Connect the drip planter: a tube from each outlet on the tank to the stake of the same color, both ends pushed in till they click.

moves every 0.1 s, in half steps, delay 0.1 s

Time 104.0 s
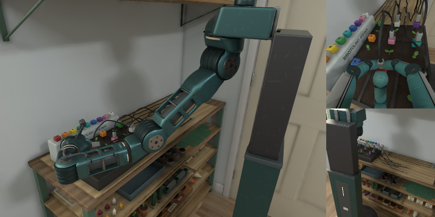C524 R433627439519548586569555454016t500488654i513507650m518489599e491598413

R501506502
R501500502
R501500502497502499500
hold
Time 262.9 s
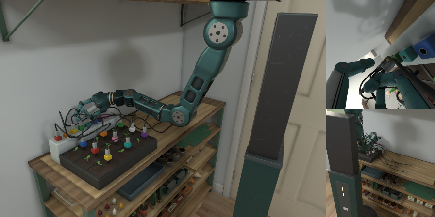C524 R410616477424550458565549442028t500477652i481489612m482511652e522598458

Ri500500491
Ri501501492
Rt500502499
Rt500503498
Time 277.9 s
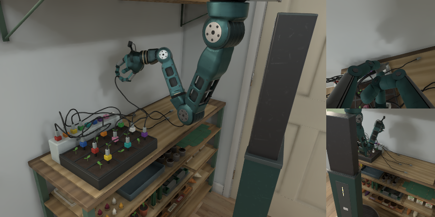C524 R448575511433564537574560529015t500490654i482489599m486508651e530599463

R414516442462476513500
R416524442455478512500
R421542444447482509500
R431558448441484503500
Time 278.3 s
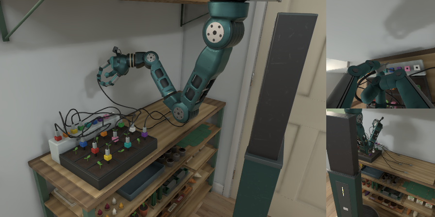C524 R430579497423564505564575520015t500490654i482489599m486508651e525597465

R446576457435490499500
R459588467432496493500
R471600477435502488500
R483600485438506486500
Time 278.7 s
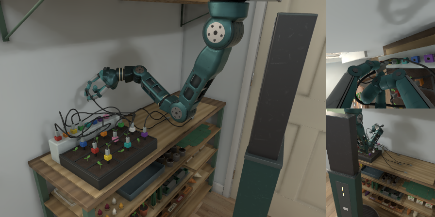C524 R419593488425561474565576492015t500490654i482489599m486508651e522596464

R493588492452508487500
R497566497465508488500
R499536498482506492500
R500512500495502498500
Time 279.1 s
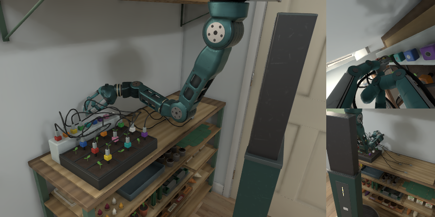C524 R417612486429554455571559461015t500490654i482489599m486508651e522596464

R500500500500500500500
R500498500
hold
hold
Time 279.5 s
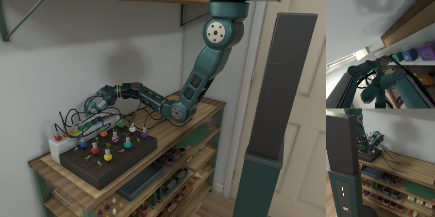C524 R417612486429554454571559460015t500490654i482489599m486508651e522596464

hold
hold
hold
hold
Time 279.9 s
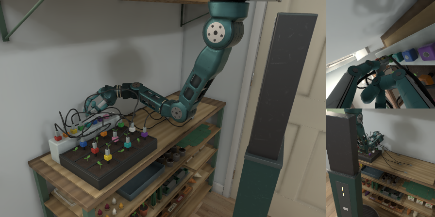C524 R417613485429554454571559460015t500490654i482489599m486508651e522596464

R501516502
R502528504502500499500
R503528501
R502520499
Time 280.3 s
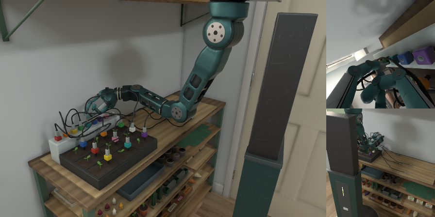C524 R417616486430555455571559461015t500490654i482489599m486508651e522596464

R500520500
R500520500
R500524500
R500528500
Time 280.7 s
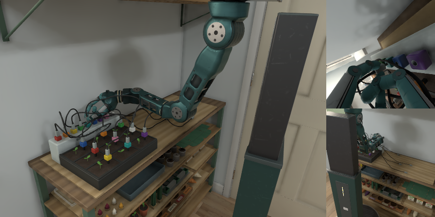C524 R417619486429554455570559461015t500490654i482489599m486508651e522596464

R497524499
R497520499
R497512499
R497504499
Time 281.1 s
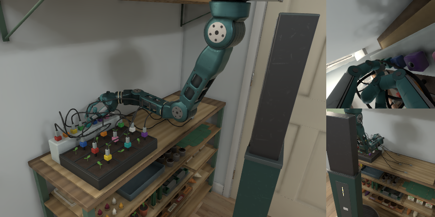C524 R417620486429554455570560461015t500490654i482489599m486508651e522596465

R497502499
hold
hold
hold
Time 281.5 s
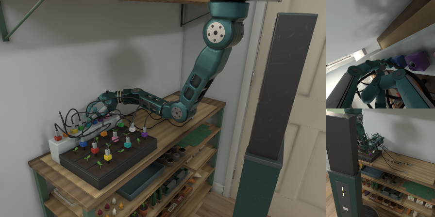C524 R417620486429555455571559461015t500490654i482489599m486508651e522596464

R499504498
hold
Rt500490502m496503499
Rt500482501m488507501
Rt500482501m486508501
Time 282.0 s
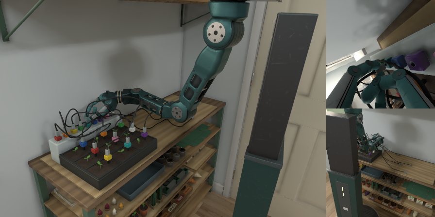C524 R417620486429555455571559461017t500489654i482489599m485508650e522596464

Rt500483500m490506502
Rt500498498m501499502
Rt500506497m506496501
Rt500510496m507496500
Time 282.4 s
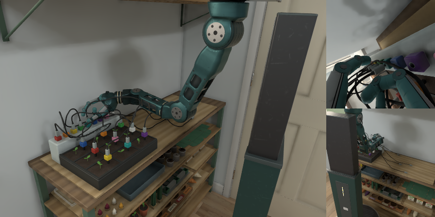C524 R417620486430555455571559461039t500469654i482489599m474515652e522596464

Rt500509496
Rt500507496
Rt500504497
Rt500502498
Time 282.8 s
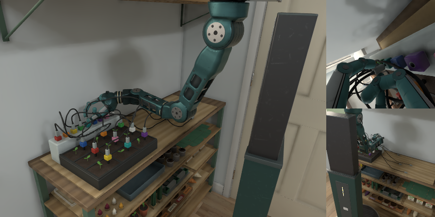C524 R417620486430555455571559461026t500481649i482489599m480511652e522596464

hold
hold
R499492498491500495500
R496484495483500490500
R496480495480500489500
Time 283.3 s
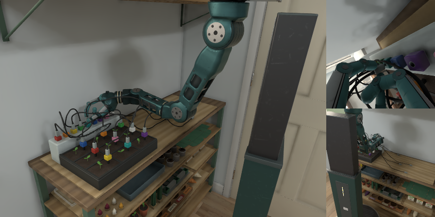C524 R417620486430555454572557460024t500483647i482489599m481511652e522596464

R496484495483500490500
R497490497490500496500
hold
R500500500500500500500
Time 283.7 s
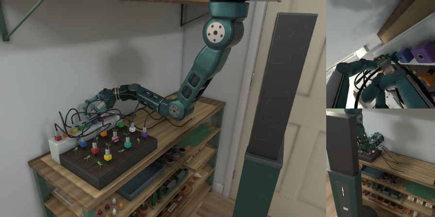C524 R417616485434554448575547454024t500483647i482489599m481511652e520595466

hold
Rt500502501
Rt500522495m516491495
Rt500521495m521488488
